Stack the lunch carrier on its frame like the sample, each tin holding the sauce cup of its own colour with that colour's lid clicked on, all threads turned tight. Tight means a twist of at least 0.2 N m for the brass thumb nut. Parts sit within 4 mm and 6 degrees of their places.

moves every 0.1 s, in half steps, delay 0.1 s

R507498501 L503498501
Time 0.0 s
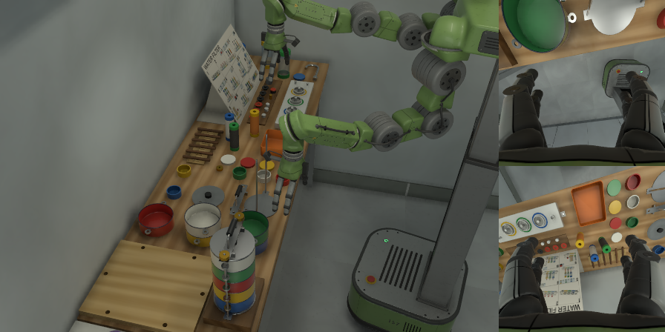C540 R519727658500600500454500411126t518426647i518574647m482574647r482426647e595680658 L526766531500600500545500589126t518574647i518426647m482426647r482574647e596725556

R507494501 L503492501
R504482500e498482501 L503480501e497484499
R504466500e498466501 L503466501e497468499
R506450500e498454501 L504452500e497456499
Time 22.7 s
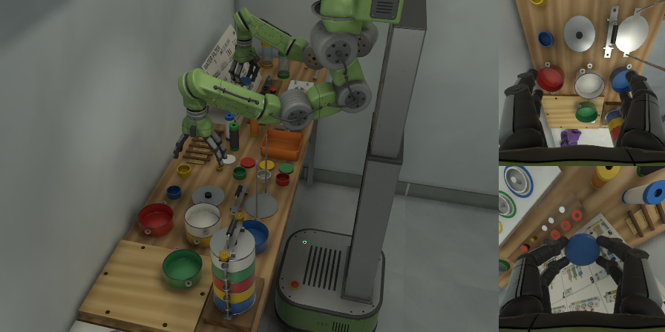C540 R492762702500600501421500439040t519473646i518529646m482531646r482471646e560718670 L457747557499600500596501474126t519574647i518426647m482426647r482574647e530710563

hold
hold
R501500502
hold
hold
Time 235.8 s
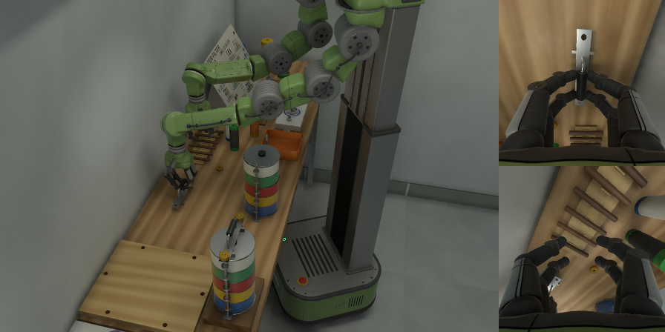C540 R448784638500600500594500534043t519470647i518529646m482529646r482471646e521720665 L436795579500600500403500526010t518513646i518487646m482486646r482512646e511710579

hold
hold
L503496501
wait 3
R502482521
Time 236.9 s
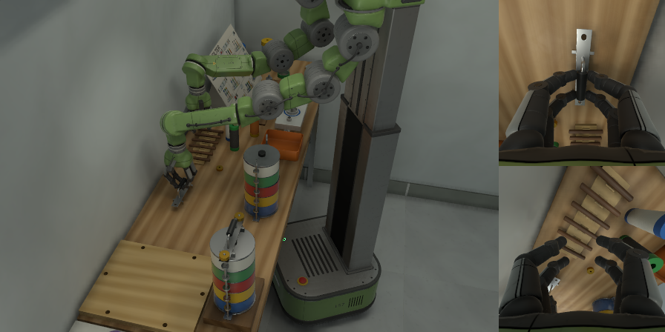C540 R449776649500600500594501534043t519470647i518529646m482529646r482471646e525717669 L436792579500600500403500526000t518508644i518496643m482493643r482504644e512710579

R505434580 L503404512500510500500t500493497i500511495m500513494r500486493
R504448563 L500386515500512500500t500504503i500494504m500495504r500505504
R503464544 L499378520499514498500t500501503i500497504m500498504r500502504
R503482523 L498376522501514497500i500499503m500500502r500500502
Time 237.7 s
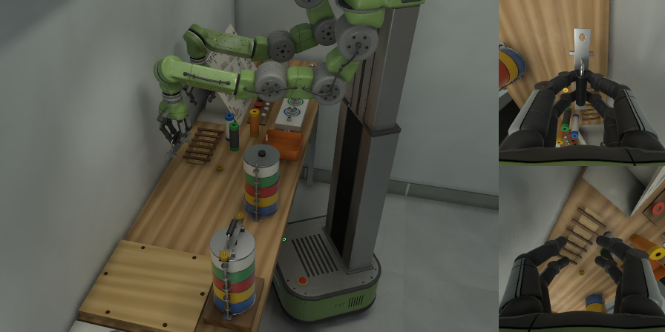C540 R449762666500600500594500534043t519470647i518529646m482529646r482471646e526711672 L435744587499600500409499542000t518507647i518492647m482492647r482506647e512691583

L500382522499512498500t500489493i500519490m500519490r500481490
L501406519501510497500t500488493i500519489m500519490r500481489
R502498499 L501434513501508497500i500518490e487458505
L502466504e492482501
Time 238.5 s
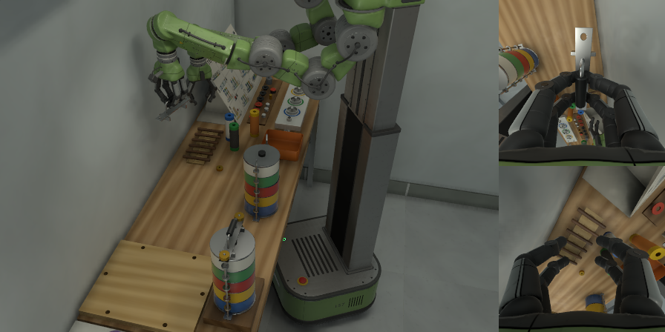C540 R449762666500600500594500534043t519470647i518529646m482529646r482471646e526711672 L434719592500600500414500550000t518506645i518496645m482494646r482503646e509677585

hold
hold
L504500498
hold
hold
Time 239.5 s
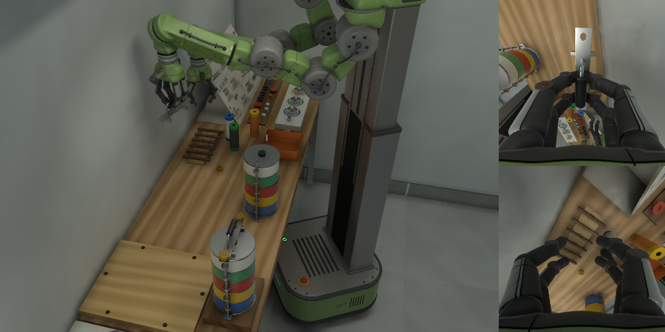C540 R451763663501600500593499537043t519470647i518529646m482529646r482471646e531711670 L438721588501600500412501548000t518506645i518496645m482494646r482503646e517677582

B449515548
B445516552
B446515551
B452513545
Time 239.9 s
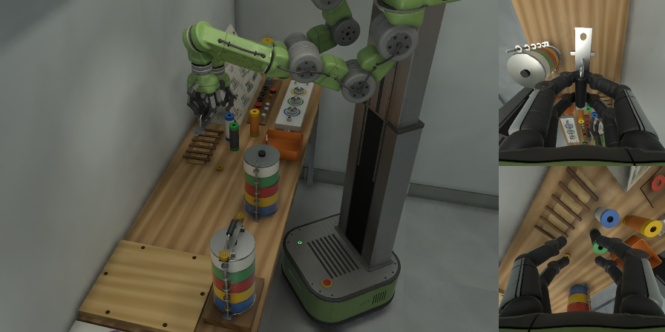C540 R474761644499600500587500550043t519470647i518529646m482529646r482471646e550711663 L472719568500600500406500535000t518506645i518496645m482494646r482503646e550677573

B462510536
B476506523
B491502510
hold
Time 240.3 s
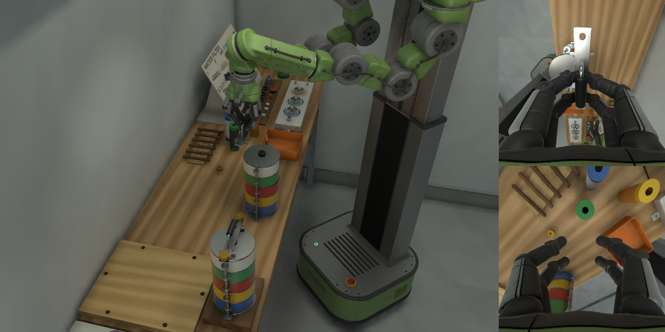C540 R488761634499600500582501558043t519470647i518529646m482529646r482471646e558711660 L494719559500600500403500526000t518506645i518496645m482494646r482503646e565677571

hold
hold
hold
hold
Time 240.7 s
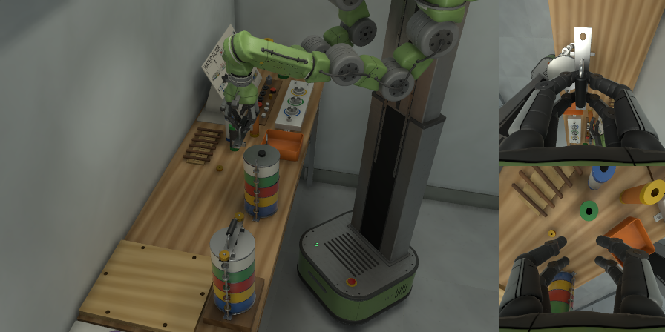C540 R485763634500600500582500558043t519470647i518529646m482529646r482471646e558711660 L490720558501600500403501526000t518506645i518496645m482494646r482503646e565677571

hold
hold
hold
hold
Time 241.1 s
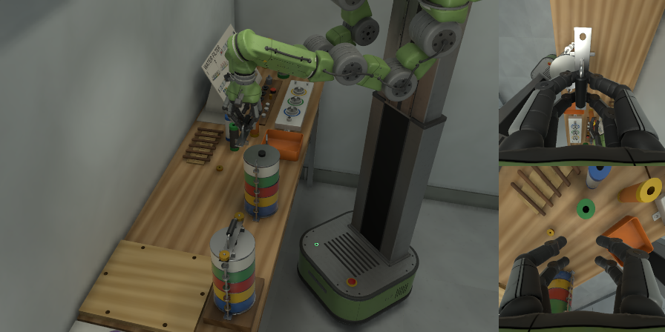C540 R487762634500600500582500558043t519470647i518529646m482529646r482471646e558711660 L492719559500600500403500526000t518506645i518496645m482494646r482503646e565677571

L507522517
L517540536
L521542541
L519532535
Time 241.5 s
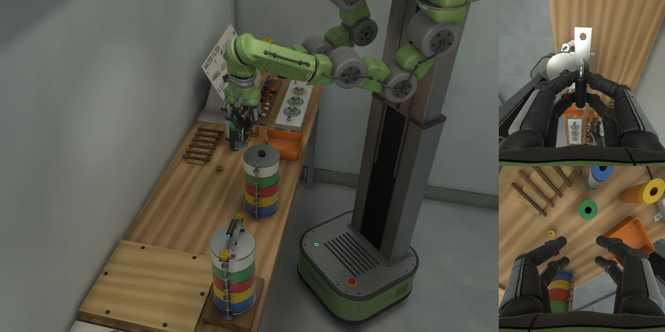C540 R486762634500600500582500558043t519470647i518529646m482529646r482471646e558711661 L493726563501600500403501526000t518506645i518496645m482494646r482503646e568683574

L513520521
hold
hold
hold
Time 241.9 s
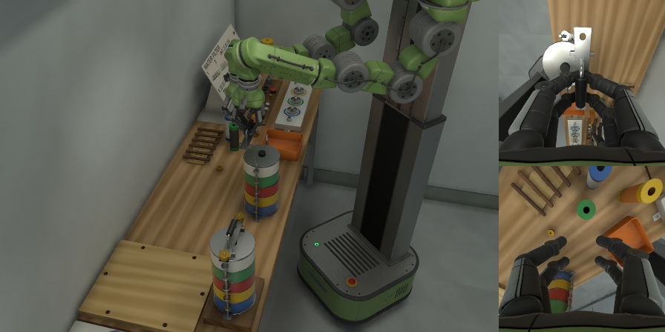C540 R486762634500600500582500558043t519470647i518529646m482529646r482471646e558711660 L495729567500600500403500526000t518506645i518496645m482494646r482503646e569685576

L504498498
hold
L514498498
L528498495
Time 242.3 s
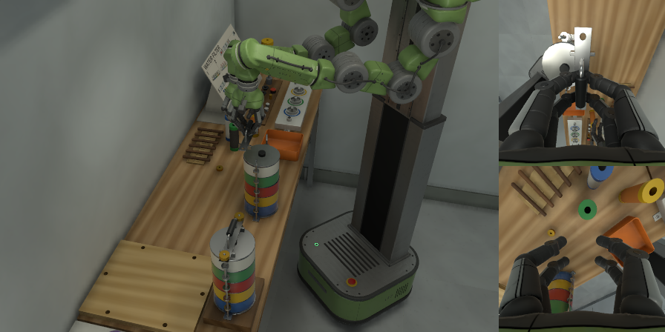C540 R486762634500600500582500558043t519470647i518529646m482529646r482471646e558711661 L495729567500600500403500526000t518506645i518496645m482494646r482503646e570686575

L540500492
L544502492
L538504493500502500500
L526510494
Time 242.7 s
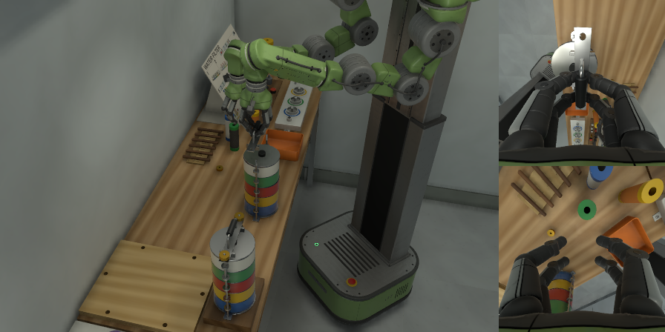C540 R486762634500600500582500558043t519470647i518529646m482529646r482471646e558711660 L503730565500600500403500526000t518506645i518496645m482494646r482503646e578688575

L514516496
L506518500
L503518501
L503520501
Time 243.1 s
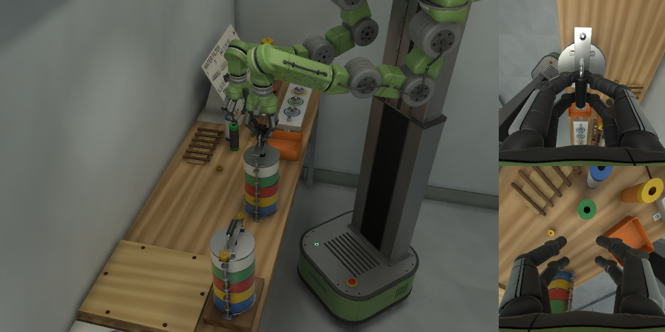C540 R486762634500600500582500558043t519470647i518529646m482529646r482471646e558711660 L505733565500600500404500526000t518506645i518496645m482494646r482503646e579691575

L504520500
L504518500
L504514498
hold
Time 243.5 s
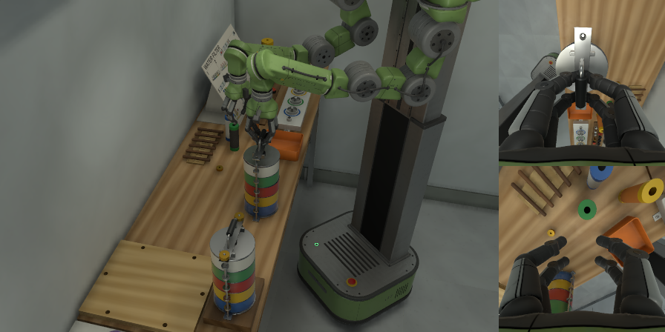C540 R486762634500600500582500558043t519470647i518529646m482529646r482471646e558711660 L505738565500600500404500527000t518506645i518496645m482494646r482503646e579694575

hold
hold
L503506501
L501516502
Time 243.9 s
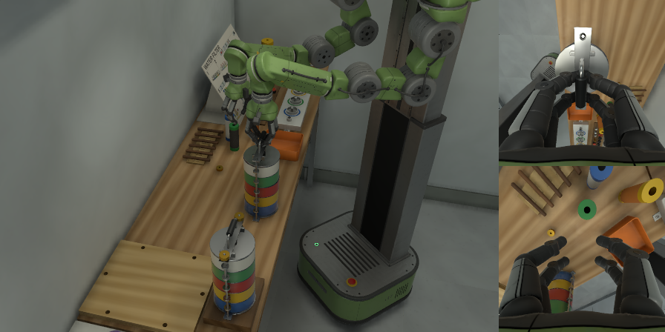C540 R486762634500600500582500558043t519470647i518529646m482529646r482471646e558711660 L505739564500600500404500527000t518506645i518496645m482494646r482503646e579694575

L502522499
L502520499
L503512501501500502500
hold
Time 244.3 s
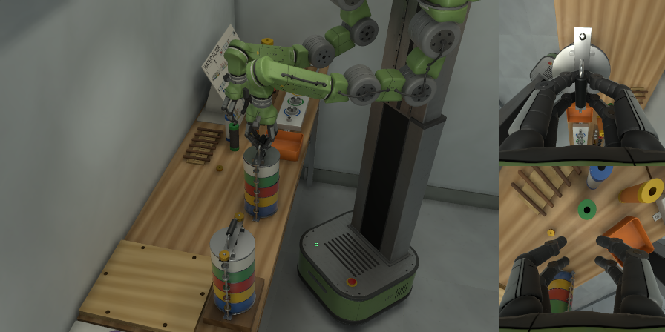C540 R486762634500600500582500558043t519470647i518529646m482529646r482471646e558711660 L505743565500600500404500527000t518506645i518496645m482494646r482503646e580697575

L504498498
hold
hold
hold
R501490513500514500500t500495500i500506500m500506500r500494500 Lt500491496i500514493m500516492r500485492
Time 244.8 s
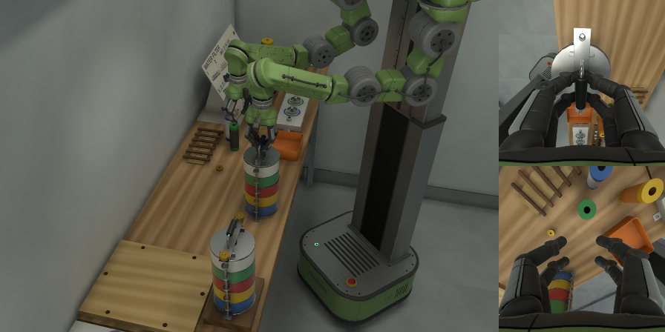C540 R486762634500600500582500558043t519470647i518529646m482529646r482471646e558711660 L505743565500600500404500527000t518506645i518496645m482493646r482504646e580697575

R499480529500530500500t500489500i500511500m500512500r500489500 Lt500504499i500499498m500501497r500501497
R496470543500546500500t500484500i500516500m500516500r500484500 Lt500518501i500482501m500484500r500519500
R492464555500558500500t500483500i500518500m500518500r500482500 Lt500522501i500475502m500477501r500524501
R493462561500562500500t500483500i500518500m500518500r500482500e491500510 Lt500516501i500479502m500480502e497498499
